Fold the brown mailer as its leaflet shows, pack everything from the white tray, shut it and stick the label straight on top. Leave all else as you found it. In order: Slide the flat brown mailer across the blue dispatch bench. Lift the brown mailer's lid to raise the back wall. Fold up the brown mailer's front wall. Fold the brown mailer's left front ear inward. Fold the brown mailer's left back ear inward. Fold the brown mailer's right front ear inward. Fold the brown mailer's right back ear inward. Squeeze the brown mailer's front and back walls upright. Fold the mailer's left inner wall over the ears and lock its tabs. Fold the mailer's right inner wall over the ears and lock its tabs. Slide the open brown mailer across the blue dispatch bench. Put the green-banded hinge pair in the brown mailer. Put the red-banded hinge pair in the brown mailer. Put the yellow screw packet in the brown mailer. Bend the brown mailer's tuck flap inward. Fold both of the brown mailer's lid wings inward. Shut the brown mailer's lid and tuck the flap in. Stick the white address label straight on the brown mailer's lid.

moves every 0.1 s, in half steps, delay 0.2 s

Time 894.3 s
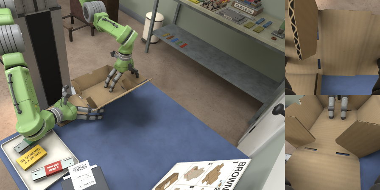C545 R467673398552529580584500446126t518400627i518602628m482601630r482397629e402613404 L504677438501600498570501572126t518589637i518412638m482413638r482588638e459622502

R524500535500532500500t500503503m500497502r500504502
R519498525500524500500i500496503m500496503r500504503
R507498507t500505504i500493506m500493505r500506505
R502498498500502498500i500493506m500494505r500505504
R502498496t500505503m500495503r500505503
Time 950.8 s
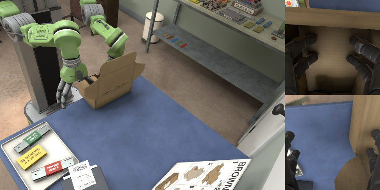C545 R462657389510599492572498569125t518430648i518571647m482569648r482430648e398619437 L493674426499600500572500430053t519535647i518466647m482466647r482534647e459622494

R505506509501502496500t500525500i500457498m500462497r500538497 Lm500500499
R503510506502502498500t500517498i500463496m500476495r500524495 Lm500500501
R499512504500500500500t500484495i500515494m500529495r500470495 Lm500500501
R500514502500500500500t500488496i500515493m500527497r500472497 Lt500501501r500511502
R503514506500500498500t500486497i500528493m500528497r500472497
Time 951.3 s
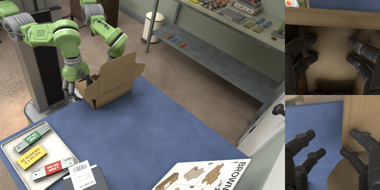C545 R465656391514599495573493568052t518464650i518532650m482521649r482480649e398620438 L493674426499600500572500430052t519533646i518466647m482466647r482534647e459622494

R505508509501500496500t500503499i500511495m500504498r500497498 Li500497500
R505504509t500499499i500509497m500503499r500497499
R505502509502500496500t500504500i500497501m500498500r500502500 Lm500501500
R507502507504500497500t500504500i500490503m500496500r500503500
R507504507504500497500t500510500i500480503m500487500r500512500
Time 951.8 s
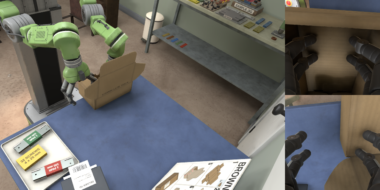C545 R466658393516599496572491568091t518450646i518557643m482550647r482450647e397621439 L493674426499600500572500430053t519534647i518465647m482466647r482534647e459623494

R507504507502500496500t500519498i500468499m500473497r500527497 Lt500500499
R507504507503500494500t500521497i500466496m500470495r500530495
R505504507504500497500t500530492i500457487m500461486r500540486
R505506507504500497500t500495502i500506503m500510502r500490502
R505508507504500497500i500521507
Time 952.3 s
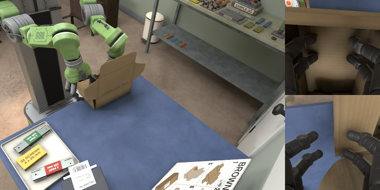C545 R468658395521598500572484568036t518473644i518526643m482521643r482479643e397621439 L493674426499600500572500430052t519533646i518466647m482466647r482534647e459622494

R507506507503500494500t500491504i500524510m500516507r500484507
R507510507505500495500t500498501i500522506m500507502r500493502 Li500497499m500501499
R507512507504500497500t500503500i500506503m500498500r500503500
R509512509504500497500t500502499i500497499m500497499r500504499 Lm500499500
R509512509503500494500t500508498i500484496m500488497r500512497 Lt500501501m500499501
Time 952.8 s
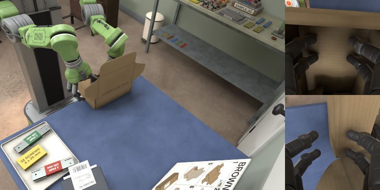C545 R469659396525597505571478567048t518469647i518533647m482530647r482469647e396622438 L493674426499600500572500430051t519533646i518467646m482467646r482534647e459622494

R509512509503500494500t500517495i500472492m500475492r500524492
R505510507502500496500t500527490i500461484m500464484r500536484 Li500496500r500511501
Rt500526489i500459481m500467483r500533483
R500512502500500500500t500489505i500508505m500518508r500486505
Rt500480508i500524511m500522510 Li500495501
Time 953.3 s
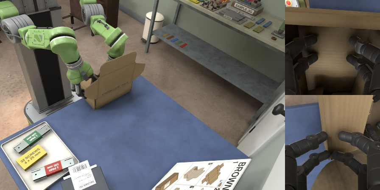C545 R471659398530595509570472566004t518489641i518509639m482503637r482492640e396622438 L493674426499600500572500430052t519534647i518467646m482466647r482534646e459622494

Rt500477508i500529511r500483506
Rt500491502i500532510m500509502r500493502 Lt500499499i500496500
Rt500501499i500534510
Rt500505499i500537510 Lr500510502
Rt500503499i500541509m500502500r500499500 L498516504
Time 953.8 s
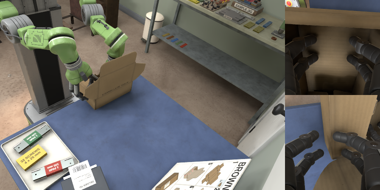C545 R471659398529595509569473566022t518471648i518509640m482524647r482476647e396622438 L493674426500600500572501430052t519534647i518466647m482466647r482535646e459622494

Rt500500499i500546508m500502500r500498500 Lr500509502
R509510509t500499500i500548507m500502500
Ri500549506
R509510509i500542502 Lt500501501i500496500
R506498503i500506499 Lr500508502
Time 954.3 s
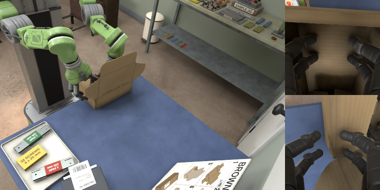C545 R471659398529595509569472567047t518474647i518537649m482526647r482474647e396622438 L493674426499600500572500430052t519533646i518466647m482466647r482536646e459622494

R502494502i500478500
R502498502i500470499 Lr500508502
R501500504498500502500i500476499
R502502502498500504500i500484498 Li500497500m500500499r500507502
R502502502i500488498
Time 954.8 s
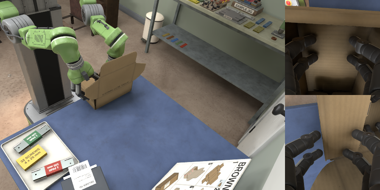C545 R472659399529595509570472566047t518473647i518536648m482526646r482474647e396622439 L493674426500600500572500430053t519534647i518465647m482466647r482535647e459623494

Ri500488497
Lm500500501
Rt500500499m500502500r500499499 Lm500500501
R503506504498500502500
R509510509496500503500t500500499i500494499 Li500498500
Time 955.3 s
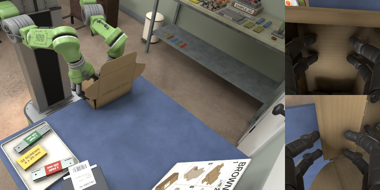C545 R472659399528596508570474566038t518472647i518527646m482526646r482473647e396622439 L493674426500600500572500430053t519534647i518465646m482466646r482535647e459623494

R511518509491498511500
R507526507483498522500i500496500
R505532505483500524500i500497500m500497500r500502500 Lt500500499i500498500r500507501
R503534504485500520500t500505499i500495500m500492498r500507499
R502534502488500517500m500491498r500508499
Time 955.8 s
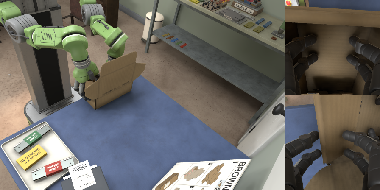C545 R474662400519598501571486568036t518472646i518523645m482528647r482472646e399622439 L493674426500600500572500430052t519534647i518466647m482466647r482535647e459622494

R500528502488500513500t500505499i500495499m500492498r500508498 Lr500506502
R500520500493500509500t500505500i500494499m500494499r500508499
R498512500t500506499i500493499m500494499r500509498 Lr500505502
R496506498t500507499i500492499m500493499r500510498
R496504498t500507498i500492498m500493498r500511497
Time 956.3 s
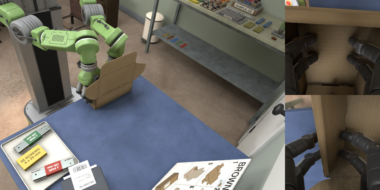C545 R474669400507599492573500569025t518477645i518518644m482517644r482478645e403623440 L493674426500600500572500430051t519533646i518466646m482466647r482535647e459623494

R496504498t500508498i500490497m500491497r500512497
R496502498t500508498i500489497m500490497r500512497 Lt499502501
R495502495i500488496m500489496r500513496 Lr500504502
R495502495t500508498i500486495m500488496r500513496
R493504495t500508497i500484493m500486494r500514495 Li500498501
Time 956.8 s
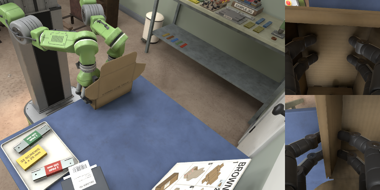C545 R473669399507599492573500569017t518483645i518515645m482514644r482483645e403623440 L493674426500600500572500430052t518534647i518466646m482466647r482535647e459623494

R493504493t500508497i500483493m500484494r500515495
R493504493t500509496i500481492m500483492r500515494 Lt501500500
Ri500480492m500481492r500516494
Rt500509496i500479490m500480491r500516493 Lt501499499
Rt500510496i500479490m500480491r500517493 Lr500503501
